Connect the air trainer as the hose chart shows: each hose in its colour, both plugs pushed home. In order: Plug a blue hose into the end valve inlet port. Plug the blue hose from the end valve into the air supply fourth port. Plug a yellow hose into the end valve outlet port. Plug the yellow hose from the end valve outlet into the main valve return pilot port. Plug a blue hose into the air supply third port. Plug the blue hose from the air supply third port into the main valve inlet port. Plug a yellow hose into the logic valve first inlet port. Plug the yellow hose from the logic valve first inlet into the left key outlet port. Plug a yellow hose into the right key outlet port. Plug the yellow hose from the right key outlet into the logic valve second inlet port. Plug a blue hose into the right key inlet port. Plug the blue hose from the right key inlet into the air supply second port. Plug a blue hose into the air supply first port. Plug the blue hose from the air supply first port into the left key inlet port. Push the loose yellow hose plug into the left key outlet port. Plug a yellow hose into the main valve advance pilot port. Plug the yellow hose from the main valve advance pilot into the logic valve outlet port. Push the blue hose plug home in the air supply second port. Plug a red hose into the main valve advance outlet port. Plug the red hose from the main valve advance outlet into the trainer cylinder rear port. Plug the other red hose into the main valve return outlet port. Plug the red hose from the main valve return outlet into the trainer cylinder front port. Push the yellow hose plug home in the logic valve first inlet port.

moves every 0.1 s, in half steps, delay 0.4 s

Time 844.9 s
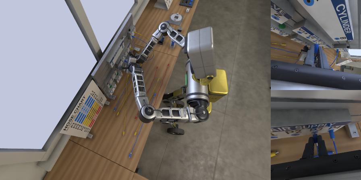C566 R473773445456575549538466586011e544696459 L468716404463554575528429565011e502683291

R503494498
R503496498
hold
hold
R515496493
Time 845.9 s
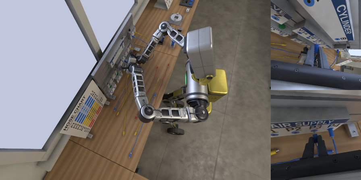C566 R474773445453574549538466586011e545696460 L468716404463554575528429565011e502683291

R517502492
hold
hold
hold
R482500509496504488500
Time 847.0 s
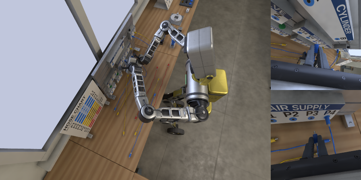C566 R483773441459577549538466586011e546695461 L468716404463554575528429565011e502683291

R483500508
R483500508e491496492
R480500510 L500500500
R476500511
R473500514
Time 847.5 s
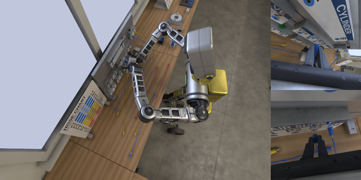C566 R475772444463579548538466586011e544695459 L468716404463554575528429565011e502683291

R474500513
R482500509
R494500505
R503500500
R504500499
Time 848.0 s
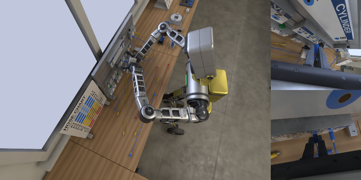C566 R472773446465581548538466586011e542694457 L469716403463554575528429565011e502683291

hold
hold
hold
hold
hold
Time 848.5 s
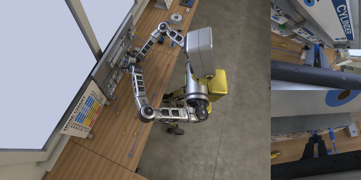C566 R472773446463580548538466586011e542694458 L468716404463554575528429565011e502683291

hold
R504500499500500500515
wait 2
R500498500
R500494497
R507486492
R519472482500504500500
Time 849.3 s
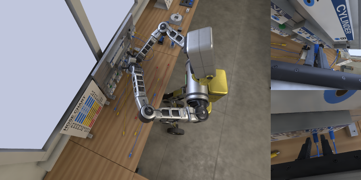C566 R472773446463579548538466586026e543694458 L468716404463554575528429565011e502683291

R535458473500510503500
R556454468499518506500 L503504498
R583462470498526507500 L509510493
R600468478499532508500 L520524490
R606468486499532508500 L531542488
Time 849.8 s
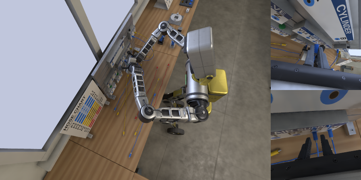C566 R474769444463579548539466586026e543693458 L468716404463554575528429565011e502683291

R599460506499532508500e537484522 L537556504
R586450534499534508500 L533564532
R568454564499534508500 L526564559
R554472588499534508500 L515556574
R540488596501532507500 L508544578
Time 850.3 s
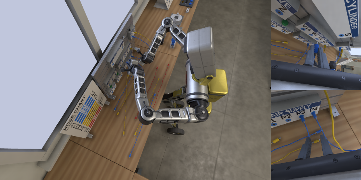C566 R497759437469578555560471574026e550689463 L473722402463554575528429565011e502686289

R528500590501528507500 L504536573
R520506571501522504500 L500526556
R513506546501514504500 L498514537
R507504525 L498506520
R502502509500502500500
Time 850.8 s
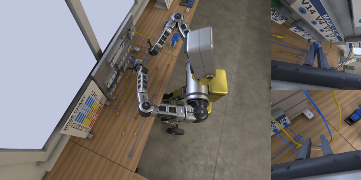C566 R514749455481576562582478553026e570689473 L478737417463555575528429565011e501697304

hold
hold
hold
L487500506
L471500512
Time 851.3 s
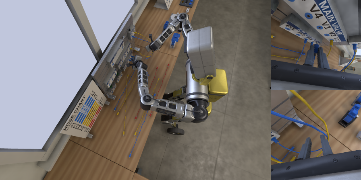C566 R517750466486576564588480543026e579692476 L478741426463554575528429565011e504700314

L464500516
L466498514
L471498512
L477500510
L482502509
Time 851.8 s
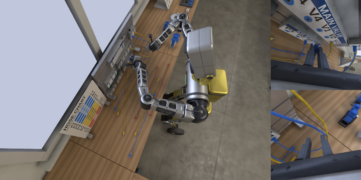C566 R517750466486576564588480543026e579692476 L475741428463554575528429565011e504700315

L483500508
L483500508
L481500508
L476498509501500502500
L472498509
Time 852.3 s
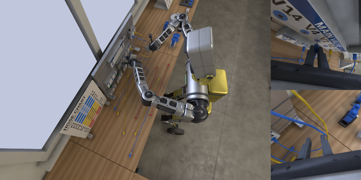C566 R517750466486576564588480543026e579692476 L468741431463554575528429565011e506700320

hold
hold
L484496502
L493496498e496486495
hold
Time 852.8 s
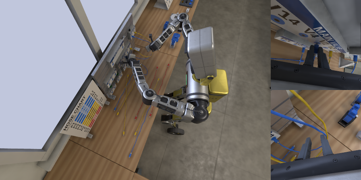C566 R517750466486575564588480543026e579692475 L467742432465556575528430565011e507701323

L494496499
hold
hold
Re503512500 L502496496
L511496491
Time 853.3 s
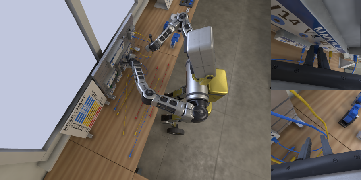C566 R517750466486576564588480543026e579692476 L466742432464555576529430565011e507699322

L527498486
L538498480
L544502481
L540500483
L532500485
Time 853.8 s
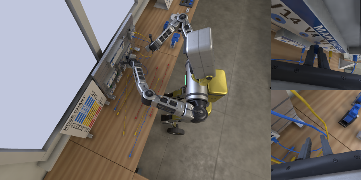C566 R517751466486576564588480543026e579694476 L467742431463554576529429565011e506700321

L521500491
L509500495
hold
hold
L482504509498504497500
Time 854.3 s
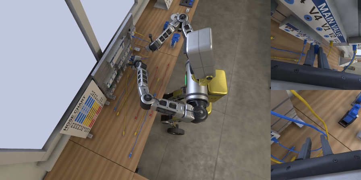C566 R517750466486576564588480543026e579694476 L477741427463554576529429565011e504699314

L465504520497508492500
L460498521
L464496516
L471500512
L477500510
